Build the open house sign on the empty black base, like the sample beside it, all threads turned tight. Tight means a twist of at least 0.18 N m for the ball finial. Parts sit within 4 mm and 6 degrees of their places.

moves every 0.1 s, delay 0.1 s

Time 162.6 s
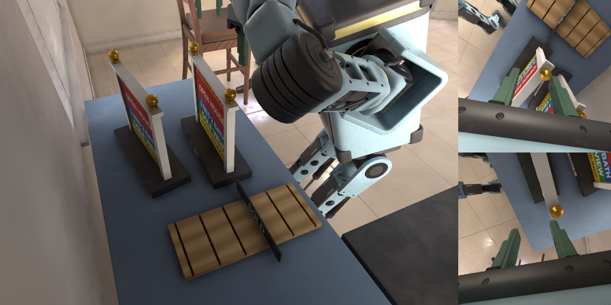C544 R487590481500600498404499473046e517540554 L514591417501600497430498428046e523560345

done
